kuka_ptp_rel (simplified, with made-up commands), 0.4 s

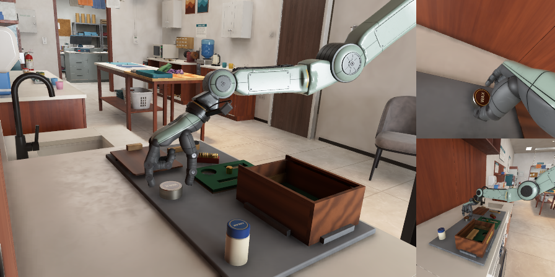R joints -6 45 41 10 -48 0, 847 143 52, 0 17 -99, 100 10 2, 46, tips 20 11 149, 19 100 150, 8 52 90, -13 49 79. Torso joints 823. Base. Camera 886 868 371, -16 -95 -28, -99 16 4

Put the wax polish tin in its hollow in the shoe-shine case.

PTP_REL {A1 -0.03, A2 0.47, A3 -2.62, A4 0.33, A5 2.11, A6 -0.48}
